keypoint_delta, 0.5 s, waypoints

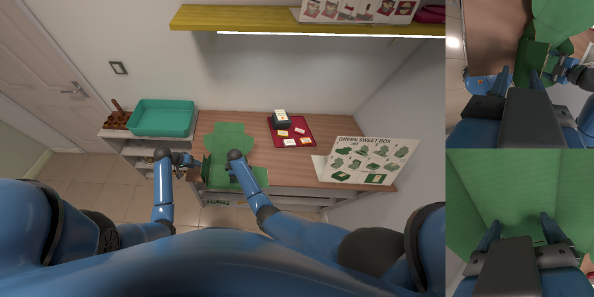R 59 860 378, 1 100 0, 6 0 100, 85. L -151 756 389, 54 82 18, 84 -54 -6, 45. Base. Camera 1735, 0 83 55, 100 0 0

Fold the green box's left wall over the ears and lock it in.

R500508500500501504500500495 L500503499501499505492503506 B500500500
